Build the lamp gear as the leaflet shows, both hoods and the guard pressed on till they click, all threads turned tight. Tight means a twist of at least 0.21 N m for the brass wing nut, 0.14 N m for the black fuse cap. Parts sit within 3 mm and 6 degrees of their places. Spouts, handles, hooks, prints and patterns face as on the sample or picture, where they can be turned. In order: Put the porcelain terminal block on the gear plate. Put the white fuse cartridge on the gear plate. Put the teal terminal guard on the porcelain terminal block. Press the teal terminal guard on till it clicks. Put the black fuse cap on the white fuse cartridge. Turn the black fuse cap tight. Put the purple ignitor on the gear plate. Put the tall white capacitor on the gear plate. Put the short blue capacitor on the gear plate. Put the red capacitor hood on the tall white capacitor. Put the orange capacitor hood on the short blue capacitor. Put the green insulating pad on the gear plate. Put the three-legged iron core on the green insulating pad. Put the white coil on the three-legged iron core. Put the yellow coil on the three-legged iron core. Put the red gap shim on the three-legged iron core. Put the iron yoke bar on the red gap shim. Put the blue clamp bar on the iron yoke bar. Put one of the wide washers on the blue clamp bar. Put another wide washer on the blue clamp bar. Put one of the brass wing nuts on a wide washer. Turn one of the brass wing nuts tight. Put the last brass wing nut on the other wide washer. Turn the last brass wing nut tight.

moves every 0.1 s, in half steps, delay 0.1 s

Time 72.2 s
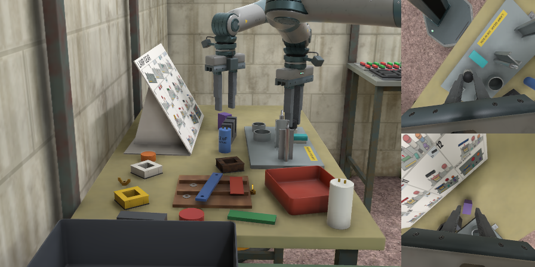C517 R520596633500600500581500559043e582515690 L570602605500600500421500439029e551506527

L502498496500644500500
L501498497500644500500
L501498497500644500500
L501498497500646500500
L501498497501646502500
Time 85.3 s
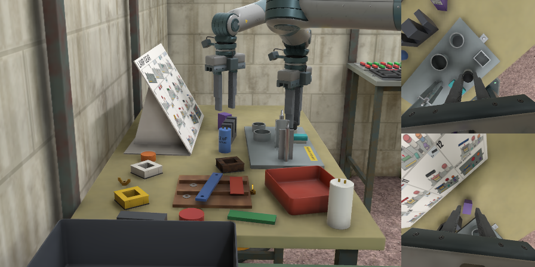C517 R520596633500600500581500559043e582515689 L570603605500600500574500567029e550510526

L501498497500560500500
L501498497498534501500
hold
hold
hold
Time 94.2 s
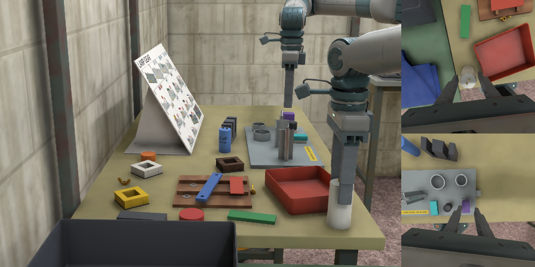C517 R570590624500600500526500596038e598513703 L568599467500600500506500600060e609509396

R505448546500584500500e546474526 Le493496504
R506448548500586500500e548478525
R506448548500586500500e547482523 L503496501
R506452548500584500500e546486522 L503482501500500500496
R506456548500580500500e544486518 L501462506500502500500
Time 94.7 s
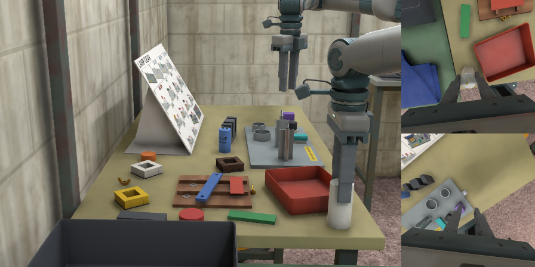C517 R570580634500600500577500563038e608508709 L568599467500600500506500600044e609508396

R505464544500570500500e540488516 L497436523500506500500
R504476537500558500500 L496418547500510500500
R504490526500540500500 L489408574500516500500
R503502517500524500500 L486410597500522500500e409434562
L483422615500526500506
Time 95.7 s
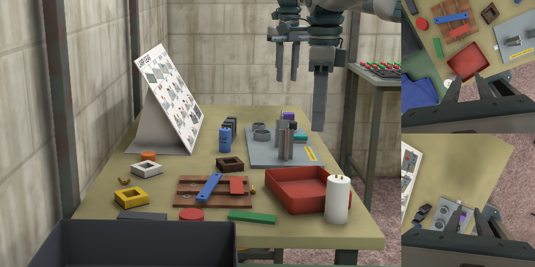C517 R570575643500600500598500521038e618507713 L562573500500600499530501596040e580490419

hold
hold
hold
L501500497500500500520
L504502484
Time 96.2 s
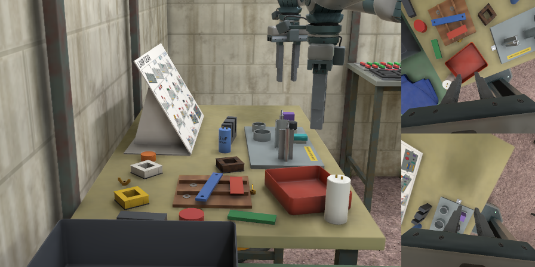C517 R571575642500600500598500522038e618507713 L562573500500600500530500595041e580490419

L509508464
L517516436
L521524410
L524530392e597542416
L525536387e607546417
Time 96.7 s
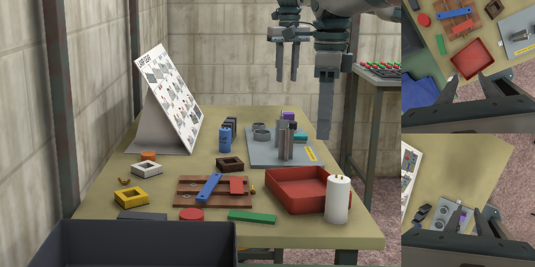C517 R571575642500600500598500522038e618507713 L565576487500600500530500595060e592495408

L524540399500500500500e597544432
L518544421e574538453
L512540453
L505532478
L503518493
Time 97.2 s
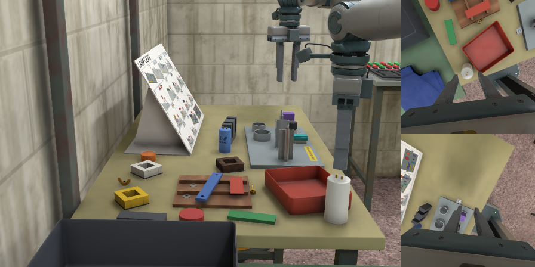C517 R571575642500600500598500522038e618507713 L568584472500600500530500595060e606502398

hold
hold
hold
hold
hold
hold
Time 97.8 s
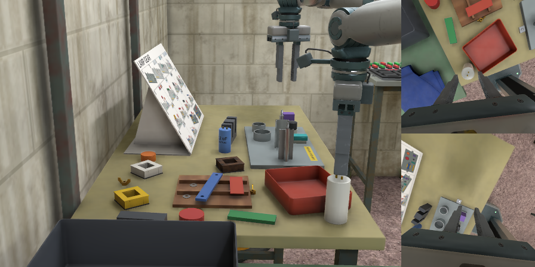C517 R571575642500600500598500522038e618507713 L568586472500600500530500595060e607503398

hold
L502498499
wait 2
L500510500
L500524500
L500542500
L500552500
L502552499
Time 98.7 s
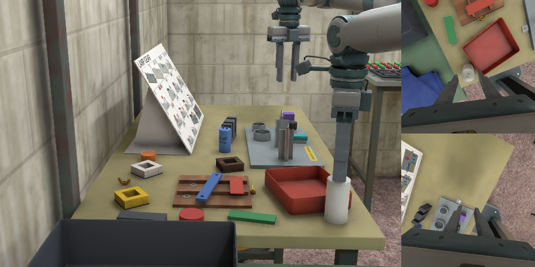C517 R571575642500600500598500522038e618507713 L568591472500600500530500595060e606505398

L502544499
L502532499
L502520499
L503510501
hold
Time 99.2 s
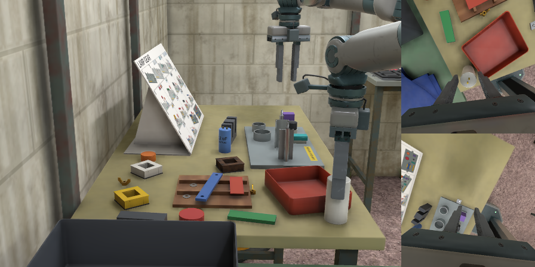C517 R571575642500600500598500522038e618507713 L568599472500600500530500595060e604508398

hold
hold
L502498499500500500480
hold
hold
hold
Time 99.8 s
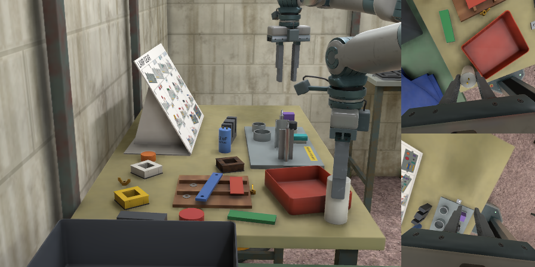C517 R571575642500600500598500522038e618507713 L568599472500600500530500595044e604509398

L502490499
L502474499500500500496
L501452502
L502432503e506470499
L499422514501502502500
L496424533500506500500
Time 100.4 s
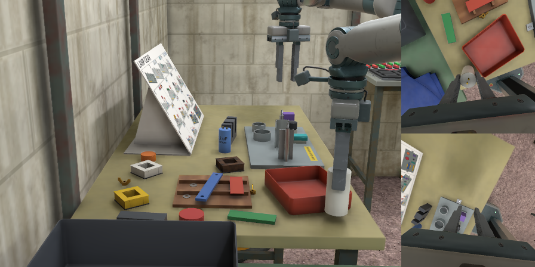C517 R571575642500600500598500522038e618507713 L568591472500600500530500595044e606505398

L492434561500512500500
L486442590500516500500
L482448614500520500500e389446583
L479452625500522500500e382446599
L480456629500524500500e386448609
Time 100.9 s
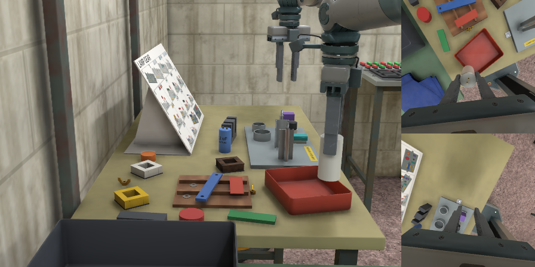C517 R571575642500600500598500522038e618507713 L565579485500600500538500593044e593497406

L479458632503524501500e396454614
L479460632503524501500e404454621
L479462632503524501500
L478464630500524500500
L476466631500524500500
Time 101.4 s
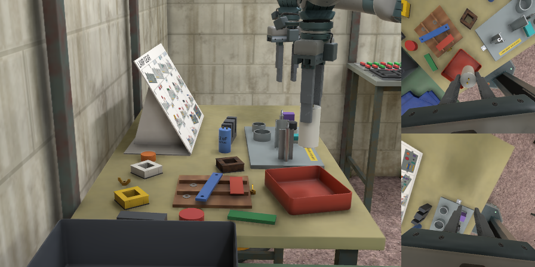C517 R571575642500600500598500522038e618507713 L560571512500600500553500585044e571487430

L477470633500524500500e435478628
L475474634503522501500e445480629
L475480634503524501500e452486629
L474488632503524501500e457496631
L474498632501524502500
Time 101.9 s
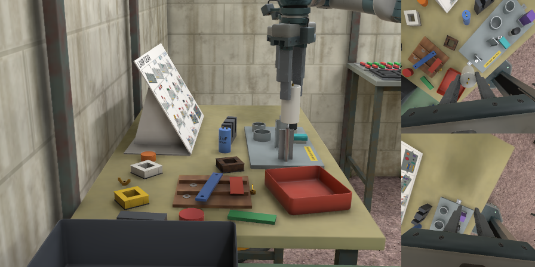C517 R571575642500600500598500522038e618507713 L554565541500600499567500574044e557481457

L473506633501524502500
L474514632501524502500
L475524629503526501500e478530630
L477532628503526501500
L482542625501526502500
